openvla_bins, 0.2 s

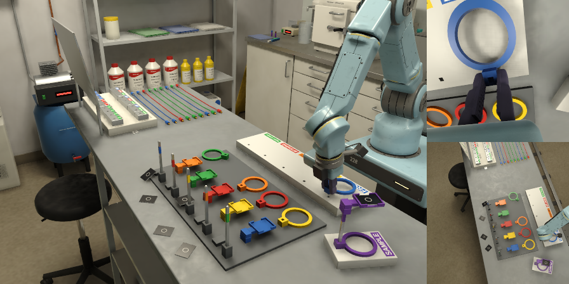R 310 122 992, 22 82 54, 50 38 -78, 17. Base. Camera 612, -1 -90 -44

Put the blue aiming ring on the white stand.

129 128 128 128 128 128 1 128 128 128
